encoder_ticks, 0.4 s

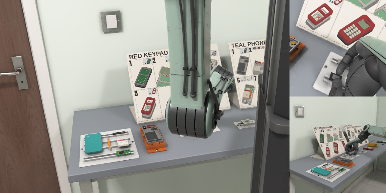R joints 98 -3 94 30 -66 -35, 142 -436 825, 19 9 -98, 41 -91 0, 2, tips 22 40 129, 25 69 131, 8 53 79, -13 50 70. Torso joints 772. Base. Camera 8 562 1350, 27 -89 -37, -96 -26 -6
3162,2010,3120,2393,1295,1654,2,22,40,129,25,69,131,8,53,79,-13,50,70,772,0,0,2048

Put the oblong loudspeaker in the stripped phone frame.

3157,2000,3155,2385,1279,1674,0,23,43,127,25,65,129,8,53,79,-13,50,69,772,0,0,2048
